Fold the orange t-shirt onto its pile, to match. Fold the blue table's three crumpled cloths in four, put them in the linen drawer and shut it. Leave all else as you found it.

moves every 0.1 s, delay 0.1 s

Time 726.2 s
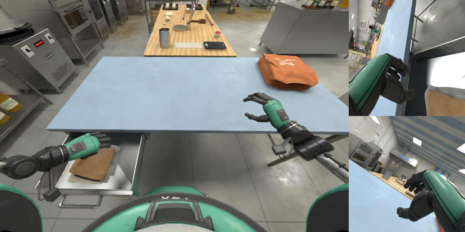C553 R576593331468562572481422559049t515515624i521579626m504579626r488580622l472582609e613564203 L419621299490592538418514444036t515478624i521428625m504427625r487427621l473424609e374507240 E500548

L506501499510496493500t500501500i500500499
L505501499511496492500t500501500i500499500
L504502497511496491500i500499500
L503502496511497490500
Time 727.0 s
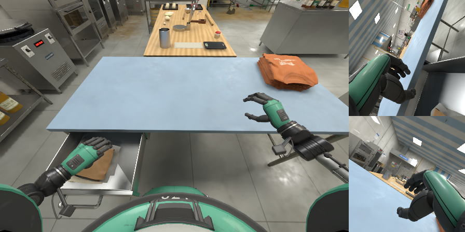C553 R575593331468562572482422559049t515515624i521579626m504579626r488580622l472582609e613564203 L423622297508575565434553447037t515479624i521428625m504427625r487427621l473425609e369523237 E500548

L499502492511496489500
L498501490511496489500
L497501487510496489500
L496502484510496488500
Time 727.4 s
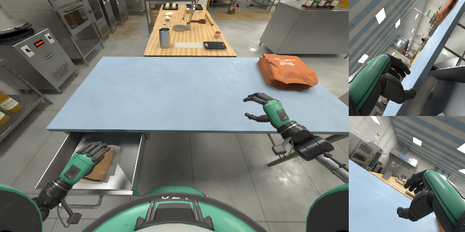C553 R575593331468562572481422559049t515515624i521579626m504579626r488580622l472582609e613564203 L422622293516562577447571453037t515479624i521428625m504427625r487427621l473425609e369533234 E500548

L495502482511496488500
L494502480510496489500
L493502478509496490500
L491502477509496490500
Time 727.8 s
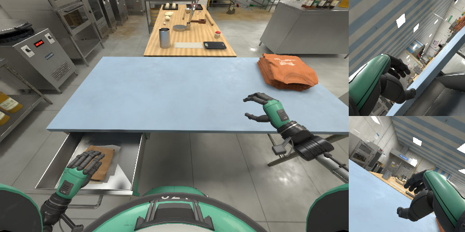C553 R575593331468562572481422559049t515515624i521579626m504579626r488580622l472582609e613564203 L420622285521547586463585462037t515479624i521428625m504427625r487427621l473425609e369543230 E500548

L489503475509496491500
L489503474509496491500
L490503473509496492500
L490503472508495493500
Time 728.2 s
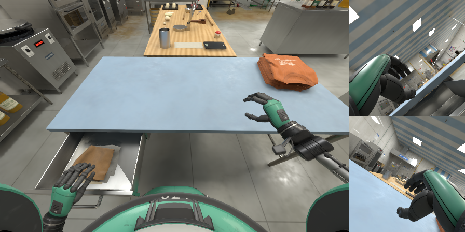C553 R575593331468562572481422559049t515515624i521579626m504579626r488580622l472582609e613564203 L416623274521532592477593473037t515479624i521428625m504427625r487427621l473425609e372552226 E500548

L489503471507495493500
L489504471506495494500
L490504471505495495500
L491504473503495495500e509510472
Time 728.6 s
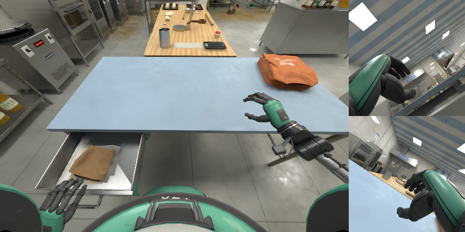C553 R575593331468562572482422559049t515515624i521579626m504579626r488580622l472582609e613564203 L411624262517522596487597480037t515479624i521428625m504427625r487427621l473425609e375559221 E500548

L491504473502495496500e511505461
L490504471500495497500e512502461
L491506471498495498500e512501467
L493510471495495498500e512502472
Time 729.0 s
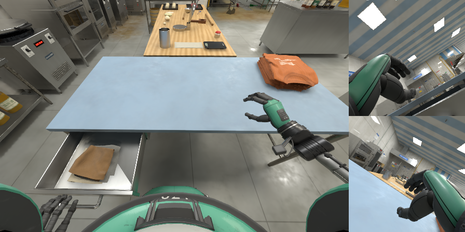C553 R575593331468562572482422559049t515515624i521579626m504579626r488580622l472582609e613564203 L407625251512520597493598480037t515479624i521428625m504427625r487427621l473425609e378560209 E500548

L494514471493495498500e512503478
L495516475493495498500
L496517481493495498500
L497518488493496499500
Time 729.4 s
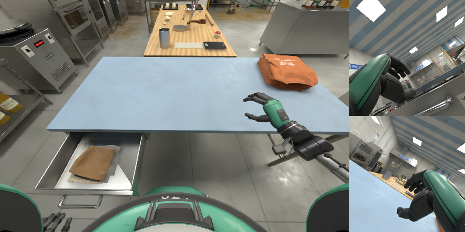C553 R575593331468562572481422559049t515515624i521579626m504579626r488580622l472582609e613564203 L404633239506530595498595470037t515479624i521428625m504427625r487427621l473425609e384563198 E500548

L498517493494497500500
L498515496495498500500
L498515497496499500500
L498515498496499500500
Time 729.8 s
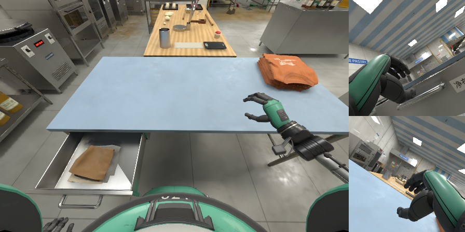C553 R575593331468562572482422559049t515515624i521579626m504579626r488580622l472582609e613564203 L403640236503537593499593463037t515479624i521428625m504427625r487427621l473425609e387566196 E500548

L499514499496499500500
L499512500496499501500
L499511500
L500508500498500500500
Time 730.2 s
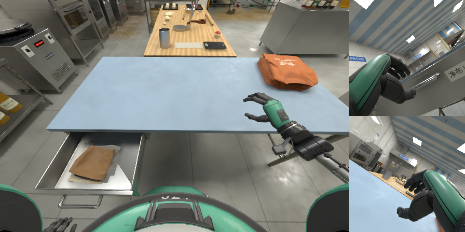C553 R575593331468562572482422559049t515515624i521579626m504579626r488580622l472582609e613564203 L402646236501541591499591459037t515479624i521428625m504427625r487427621l473425609e389569195 E500548

hold
hold
L500500502
L500501504t500499500r500501500l500501500
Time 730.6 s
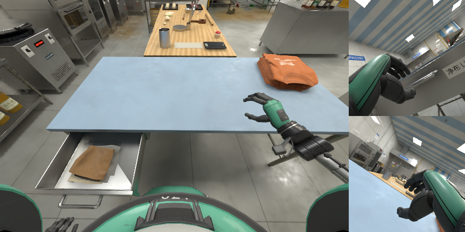C553 R575593331468562572482422559049t515515624i521579626m504579626r488580622l472582609e613564203 L402647236501542591500591458037t515479624i521428625m504427625r487427621l473425609e389569195 E500548

L500503507i500501500m500501500
L500504510i500502500m500502500r500502500l500502500
L500505513t500496500m500501500
L500506514t500498500m500502500r500502500
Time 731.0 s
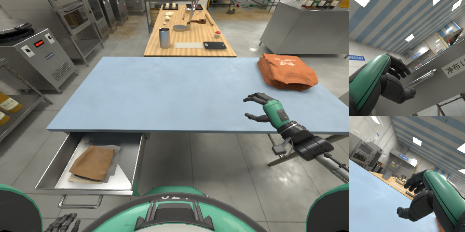C553 R575593331468562572482422559049t515515624i521579626m504579626r488580622l472582609e613564203 L402649240501542591500591458033t515477624i521429625m504429625r487428621l473427609e390570196 E500548

L500507515t500496500i500502500l500501500
L500507516t500499500m500502500l500502500
L500507516t500501500i500501500r500501500
L500507515t500500499r500501500
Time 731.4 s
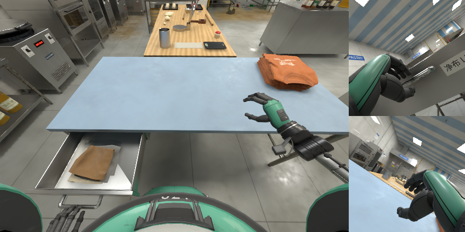C553 R575593331468562572482422559049t515515624i521579626m504579626r488580622l472582609e613564203 L402652247501542591500591458029t515475624i521431625m504431625r487430621l473428609e390573198 E500548

L500506513t500501500
L499505511t500499500
L499503508
L500502506
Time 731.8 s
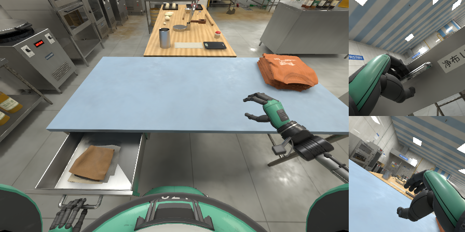C553 R575593331468562572482422559049t515515624i521579626m504579626r488580622l472582609e613564203 L402654252501542591500591458029t515475624i521431625m504431625r487431621l473429609e391575200 E500548

hold
hold
Lt500498500i500502500m500503500r500502500l500503500
Lt500496500i500504500m500505500r500505500l500505500
Lt500496500i500504500m500505500l500505500
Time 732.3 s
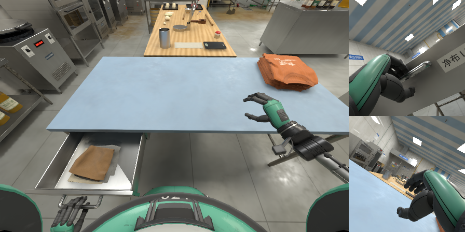C553 R575593331468562572482422559049t515515624i521579626m504579626r488580622l472582609e613564203 L402654252501542591500591458026t515473624i521432625m504433625r487432621l473430609e391575200 E500548

Lt500496500i500505500m500505500r500505500l500505500
Lt500496500i500505500m500505500r500505500l500505500
Li500505500m500505500r500505500l500505500
Lt500496500i500505500m500505500r500505500l500505500
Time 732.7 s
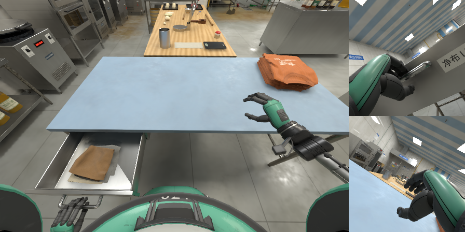C553 R575593331468562572482422559049t515515624i521579626m504579626r488580622l472582609e613564203 L402654252501542591500591458015t515468624i521438625m504439625r487438621l473437609e391575200 E500548

Lt500496500i500505500m500505500r500505500l500499500
Lt500496500i500505500m500505500r500505500l500499500
Lt500496500i500505500m500505500r500505500
Lt499496500i500505500m500505500r500505500
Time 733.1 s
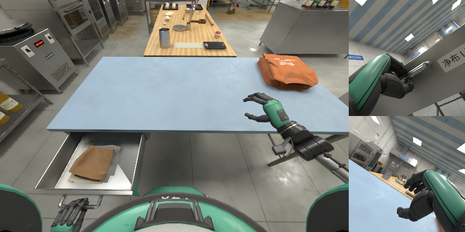C553 R575593331468562572482422559049t515515624i521579626m504579626r488580622l472582609e613564203 L402654252501542591499591458004t516464624i521444626m504446626r487445622l473437609e391575200 E500548

Lt499496500i500501500
Lt500496500
Lt500498499i500505498m500501499r500503500l500501500
Lt501490496i499510497m500503498r500505500
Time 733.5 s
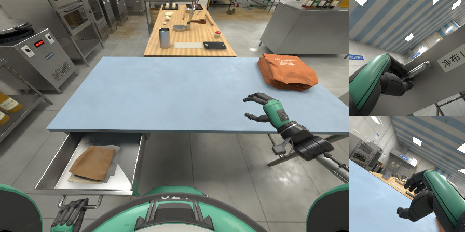C553 R575593331468562572482422559049t515515624i521579626m504579626r488580622l472582609e613564203 L402654252501542591500591458000t515459624i521445626m504449626r487448622l472437609e391575200 E500548

Lt503480491i499515495m500506497l500502499
Lt504474486i498518492m501508496r501505498l501502499
Lr502506497
L500500499t503477488i495518492
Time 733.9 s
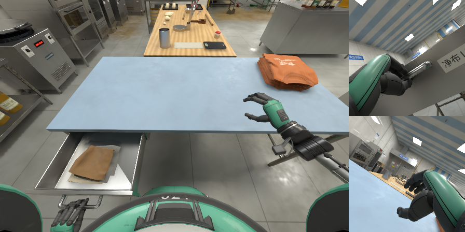C553 R575593331468562572482422559049t515515624i521579626m504579626r488580622l472582609e612564203 L402654253501542591499591458000t516454622i524447626m504452624r487451622l472439609e391575200 E500548

L502500499t501479489r501503498
L502500501i492517492
L501500503t502479489
L500500506r500502499
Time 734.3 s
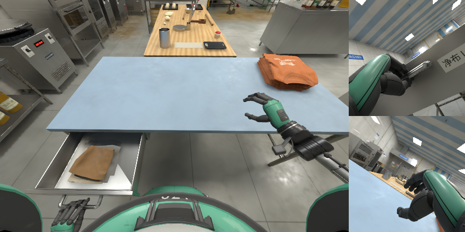C553 R575593331468562572482422559049t515515624i521579626m504579626r488580622l472582609e613564203 L402654253501543590500590457000t516453621i523448626m505455623r488453621l473439609e391575200 E500548

L500499509r500501500
L500499511
L500498512i498517492r500501500
L500498514
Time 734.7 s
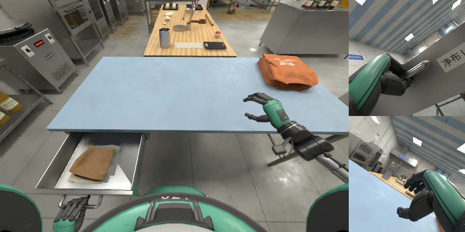C553 R576593331468562572481422559049t515515624i521579626m504579626r488580622l472582609e613564203 L402654256501542591500591458000t515453621i521449625m505455623r488454620l473439609e391575201 E500548

L500499519i497515493
L500499521i495510495r500501500
L499498522
L499498522i497512494
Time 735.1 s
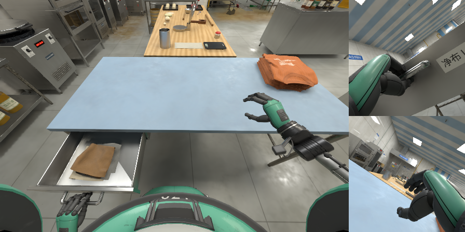C553 R575593331468562572481422559049t515515624i521579626m504579626r488580622l472582609e613564204 L402655261502542591499591458000t515453621i523453624m505455623r488456620l473439609e390575203 E500548

L500499522r500501500
L499498523
L499498524
L498498525t504479489e495501510
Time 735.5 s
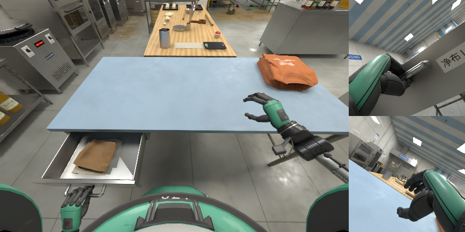C553 R575593331468562572482422559049t515515624i521579626m504579626r488580622l472582609e613565204 L403655268502543590499590457000t515453621i521451624m505455622r488457620l473439609e389576205 E500548

L498498526
L498498526
L498498525
L498498525
